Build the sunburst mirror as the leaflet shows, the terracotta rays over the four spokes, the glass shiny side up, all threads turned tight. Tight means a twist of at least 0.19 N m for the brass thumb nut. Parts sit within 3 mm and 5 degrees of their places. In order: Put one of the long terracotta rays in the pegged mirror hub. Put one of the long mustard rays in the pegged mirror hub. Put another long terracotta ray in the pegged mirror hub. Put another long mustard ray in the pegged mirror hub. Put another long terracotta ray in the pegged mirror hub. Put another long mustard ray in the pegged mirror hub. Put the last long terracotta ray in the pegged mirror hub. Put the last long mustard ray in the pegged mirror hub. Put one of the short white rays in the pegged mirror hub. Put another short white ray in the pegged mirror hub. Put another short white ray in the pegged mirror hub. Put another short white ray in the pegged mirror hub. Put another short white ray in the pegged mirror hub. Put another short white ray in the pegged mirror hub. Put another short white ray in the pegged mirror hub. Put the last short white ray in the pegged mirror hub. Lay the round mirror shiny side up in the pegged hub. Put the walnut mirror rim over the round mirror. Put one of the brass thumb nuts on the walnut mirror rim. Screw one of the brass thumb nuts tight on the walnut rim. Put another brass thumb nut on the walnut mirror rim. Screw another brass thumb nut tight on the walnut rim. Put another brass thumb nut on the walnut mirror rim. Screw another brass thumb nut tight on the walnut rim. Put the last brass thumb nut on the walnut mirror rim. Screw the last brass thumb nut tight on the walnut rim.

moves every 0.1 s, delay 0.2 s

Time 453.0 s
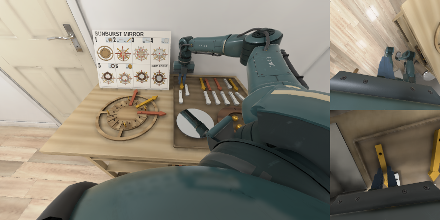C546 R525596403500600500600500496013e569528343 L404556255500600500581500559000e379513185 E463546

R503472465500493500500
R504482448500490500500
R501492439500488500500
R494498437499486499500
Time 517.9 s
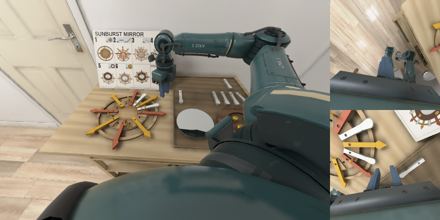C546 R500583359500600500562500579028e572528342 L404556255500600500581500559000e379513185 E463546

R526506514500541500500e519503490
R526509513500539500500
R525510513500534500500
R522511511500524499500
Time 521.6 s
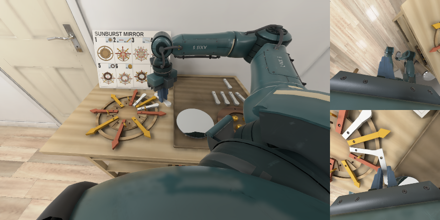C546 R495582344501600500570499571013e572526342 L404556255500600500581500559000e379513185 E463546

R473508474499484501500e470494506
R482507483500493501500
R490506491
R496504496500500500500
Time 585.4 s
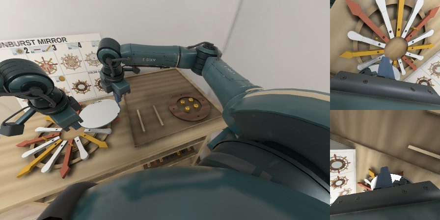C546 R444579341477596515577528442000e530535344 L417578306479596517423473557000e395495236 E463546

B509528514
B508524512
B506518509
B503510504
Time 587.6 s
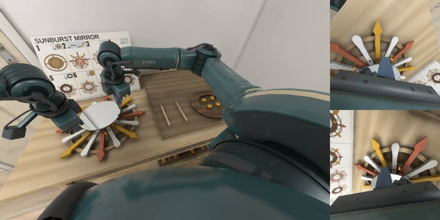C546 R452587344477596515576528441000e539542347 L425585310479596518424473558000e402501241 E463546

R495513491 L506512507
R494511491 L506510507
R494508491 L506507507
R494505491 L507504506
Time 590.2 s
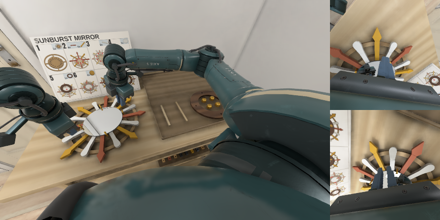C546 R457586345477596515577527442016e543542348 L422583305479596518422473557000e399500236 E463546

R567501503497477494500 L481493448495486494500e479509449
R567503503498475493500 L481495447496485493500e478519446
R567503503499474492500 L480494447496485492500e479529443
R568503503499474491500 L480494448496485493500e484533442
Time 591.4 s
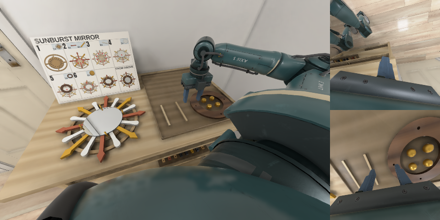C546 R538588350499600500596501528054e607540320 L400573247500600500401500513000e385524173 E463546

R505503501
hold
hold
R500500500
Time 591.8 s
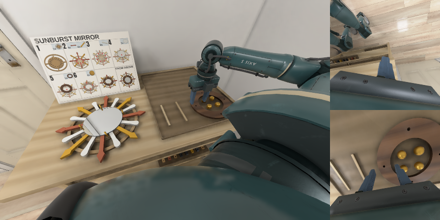C546 R544590350500600500595500530054e611540315 L399573246500600500401500513000e385524173 E463546

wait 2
R499504500500499500496
R498509499
R498514499500499500500
R499516500
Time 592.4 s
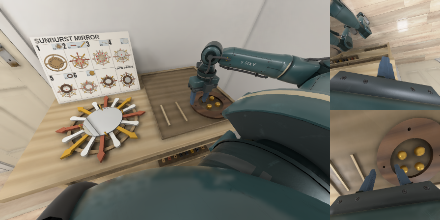C546 R544591350500600500595500531050e610540315 L399573246500600500401500513000e385524173 E463546

R499512500
R500506500
R500502500
hold
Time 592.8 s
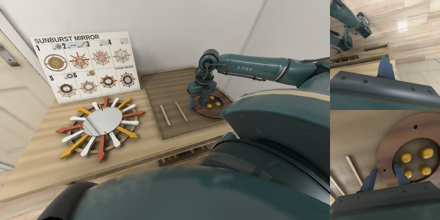C546 R543597350500600500595500531050e610540315 L399573246500600500401500513000e385524173 E463546

R500500500500500500460
R500500500500500500460
R500500500500500500460
R500500500500500500461
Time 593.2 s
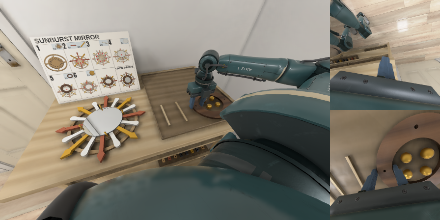C546 R543597350500600500595500531041e610540315 L399573246500600500401500513000e385524173 E463546

R500499500
R500494500
R499487500
R496477499
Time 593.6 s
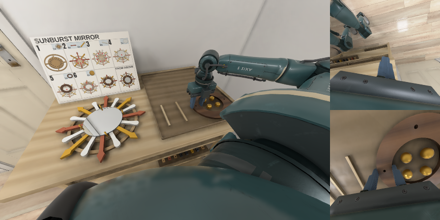C546 R543597350500600500595500531038e610540315 L399573246500600500401500513000e385524173 E463546

R490470497501499499500
R473474492
R456484488500498500500
R448493486
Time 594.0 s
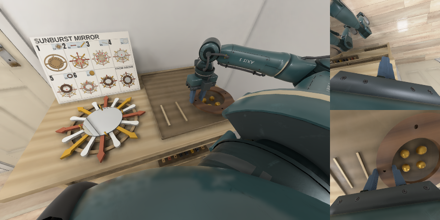C546 R540587349500600501595500532038e609540317 L399573246500600500401500513000e385524173 E463546

R446498485500498500500e457499537 Le500500499
R447500485500497500500
R447499485500497500500
R447500485500497500500
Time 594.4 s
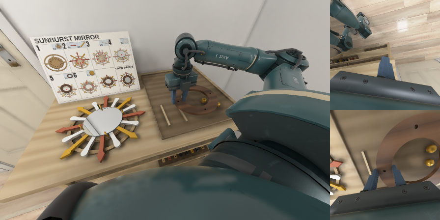C546 R517584342500600501594500535038e593541333 L399573246500600500401500513000e385524173 E463546

R446500485500497500500
R446500485500497500500
R447500485500497500500e445496511
R447499485500497500500
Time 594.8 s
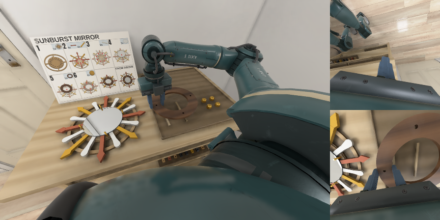C546 R493584336500600500592500539038e570541345 L399573246500600500401500513000e385524173 E463546

R447499485500497500500
R447500485500497500500
R447500486501497501500
R447499486501497501500
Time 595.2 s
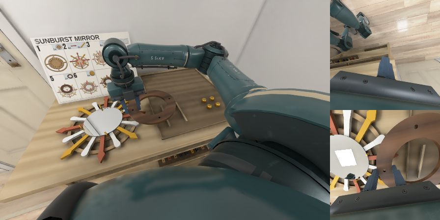C546 R469584329501600500590500543038e544540348 L399574246500600500401500513000e385524173 E463546

R447499485
R446499485500498500500
R447500486500497500500
R452502487
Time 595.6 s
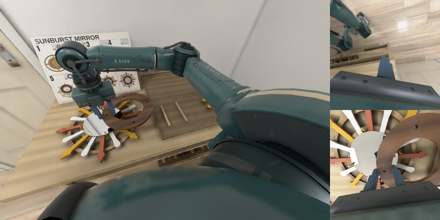C546 R446584322501600500589500546038e520539343 L399573246500600500401500513000e385524173 E463546

R458503489
R469504493500499501500
R480505496
R490505499 L500500500
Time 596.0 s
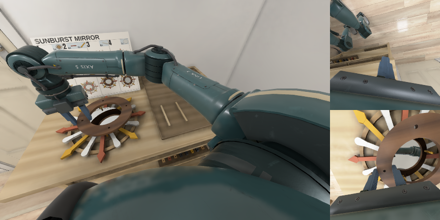C546 R426586317501600500588500548038e500538332 L399573246500600500401500513000e385524173 E463546

R495503500
hold
hold
hold
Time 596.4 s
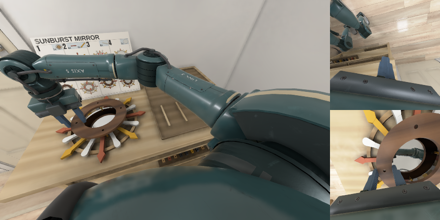C546 R421587316500600500587500549038e495539328 L399574246500600500401500513000e385524173 E463546

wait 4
R500500500
R500502502
R500503502
R500504501500501499500
R501505501
R501506500
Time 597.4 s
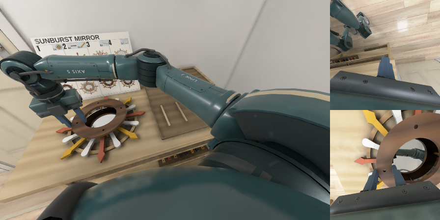C546 R421588317500600500587500549038e496539328 L399574246500600500401500513000e385524173 E463546

R500506500500500500500
R500506500
R500505500
R500505500
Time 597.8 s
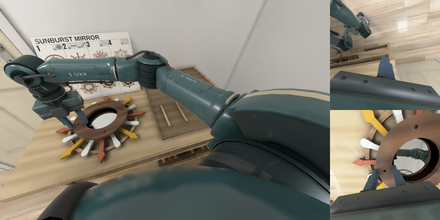C546 R421591317500600499588500548038e495541328 L399574246500600500401500513000e385524173 E463546

R500505500
R500504500
R500503500
hold
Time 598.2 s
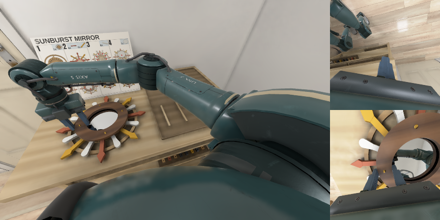C546 R421593317500600500588500548038e495542328 L399573246500600500401500513000e385524173 E463546

hold
R500500500500500500500
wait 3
R500500500500500500516
hold
hold
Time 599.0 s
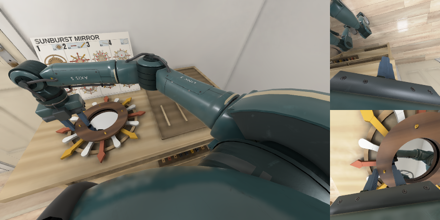C546 R421593317500600500588499548038e495542328 L399574246500600500401500513000e385524173 E463546

hold
R500498500
R500493500499500500500
R504486502499500500484
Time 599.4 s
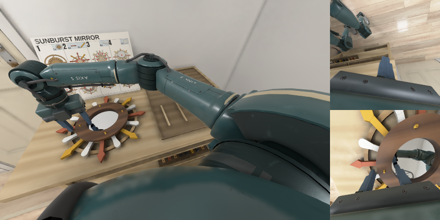C546 R421593317500600500588499548054e495542328 L399574246500600500401500513000e385524173 E463546

R515478505499498500500
R529476509500496500500
R546485515500492500500
R559495520500488500500
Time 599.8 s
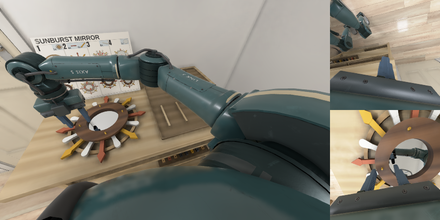C546 R424587318501600499587500549043e498539331 L399574246500600500401500513000e385524173 E463546

R565500521500485500500
R565500521500483500500
R565501521500482499500
R565501521500480499500
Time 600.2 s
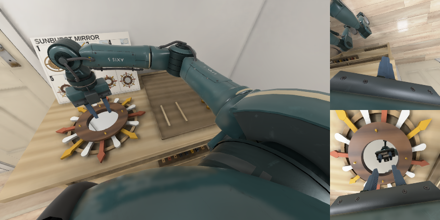C546 R448583325500600500578500563038e520539343 L399574246500600500401500513000e385524173 E463546

R565501521500479499500
R565501521500479499500
R565501521500478499500
R565501521500478499500
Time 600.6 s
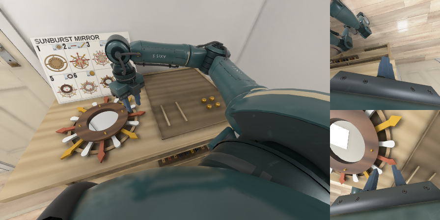C546 R476583335499600500556500583038e550540348 L399574246500600500401500513000e385524173 E463546

R565501521500479499500
R565500521500480499500
R564500521500480500500
R564501521500481500500
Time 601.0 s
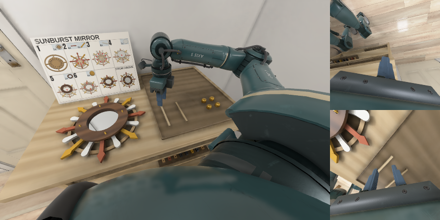C546 R505584344500600501527500596038e579542341 L399574246500600500401500513000e385524173 E463546

R564503521500483500500
R561506520500485499500
R553510517500488499500
R543512514500492499500
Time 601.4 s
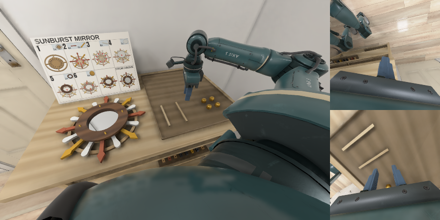C546 R533584353499600500499500600038e603540324 L399574246500600500401500513000e385524173 E463546

R529511510500495500500
R517509506
R509505503
R505503501
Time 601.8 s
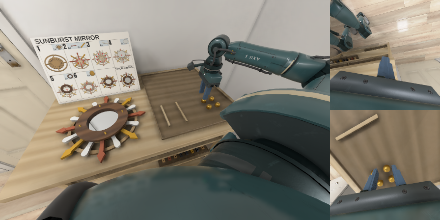C546 R552589359499600500486500599038e612539313 L399573246500600500401500513000e385524173 E463546

hold
hold
hold
hold
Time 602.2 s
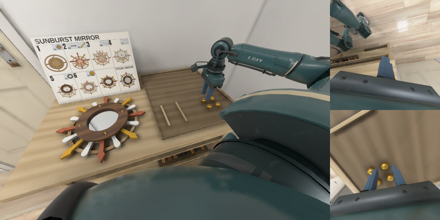C546 R555590360499600500485500599038e613538311 L399574246500600500401500513000e385524173 E463546

hold
R499505500500500500496
R499510499e501504501
R500514499
R500515500
R500512500
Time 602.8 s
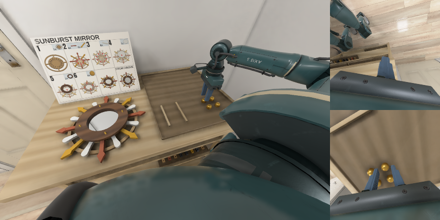C546 R555592360500600500485500599034e613539311 L399574246500600500401500513000e385524173 E463546

R500507500500499500466
hold
hold
hold
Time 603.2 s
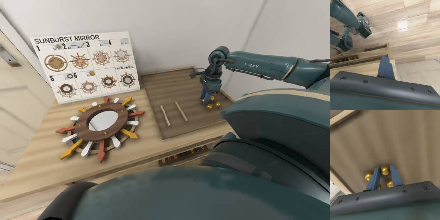C546 R555597360500600500485500599025e613539311 L399573246500600500401500513000e385524173 E463546

hold
R500494500
R499486500 L500500501500499500500
R494473498500497500500 L502501504499495499500
R485465495500491500500 L505503509497490498500
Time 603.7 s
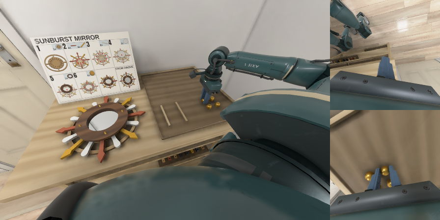C546 R555596360500600500484500599024e613539311 L399573246500600500401500513000e385524173 E463546

R467472489500482499500 L508504515495482497500
R449484483500474499500 L511505519493475496500
R439493481500467500500 L512506519492472494500
R437498480500464500500e461502539 L511505518492471493500e499485528
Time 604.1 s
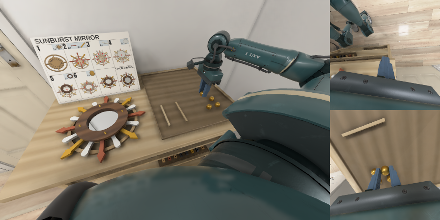C546 R547584357500600500470500595024e610539316 L401574250503600496400503497000e384520179 E463546

R439500480500461500500 L510504518493470492500
R441500481500460501500 L510503518494469492500e497501516
R444500481500460501500 L511504517495469491500e495510510
R446500482500459500500 L510503517497470491500e497508506
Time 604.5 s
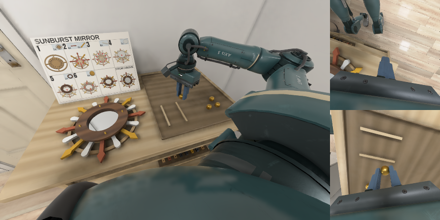C546 R520583349501600500425500566024e593541333 L407577259517598489412510454000e383514192 E463546

R447500483500459500500 L510503518498470491500
R447500483500460500500 L510503518498470490500
R447499483500460501500e445499511 L509503518499470490500
R447499483500459501500e447496507 L508503519501469490500
